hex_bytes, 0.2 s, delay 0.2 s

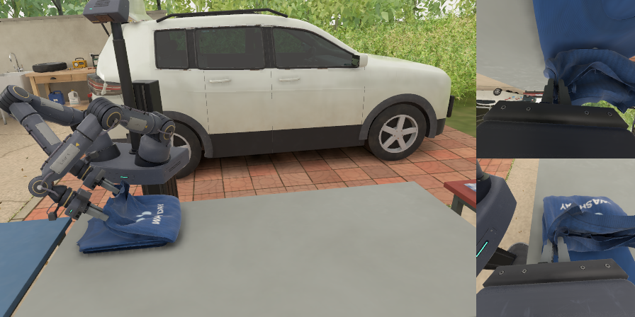R -525 610 1223, 77 64 6, 13 -6 -99, 8. L -499 611 1027, 75 64 15, -14 -7 99, 8. Base. Camera 747, -2 38 93, 100 5 0

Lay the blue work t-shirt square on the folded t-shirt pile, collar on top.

7AF7FE7FD80D81B7E8EF78477FC7F48047E67F8F01800800800
